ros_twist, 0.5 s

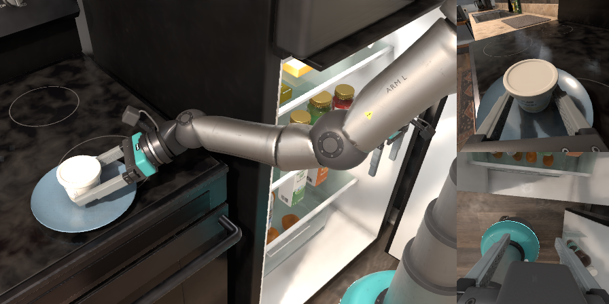R 252 -120 711, 0 0 -100, 0 -100 0, 80. L 470 586 945, 42 81 -40, 89 -46 -2, 63. Camera -154 787 1571, 55 -49 -67, -66 -75 0

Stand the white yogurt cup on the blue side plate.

right_twist: {linear: {x: 0.000, y: 0.000, z: 0.000}, angular: {x: 0.00, y: 0.00, z: 0.00}}
right_gripper: {position: 0.080}
left_twist: {linear: {x: 0.001, y: 0.001, z: -0.016}, angular: {x: 0.00, y: 0.00, z: 0.00}}
left_gripper: {position: 0.059}
